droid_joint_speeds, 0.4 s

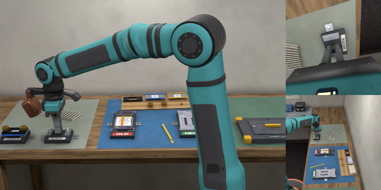R joints -33 6 107 0 68 -28, 588 345 37, 0 0 -100, -88 48 0, 14. Camera -651 640 696, 81 -42 -40, -47 -88 -2

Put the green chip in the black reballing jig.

[0.00, 0.00, 0.02, 0.00, -0.02, 0.00, 0.91]
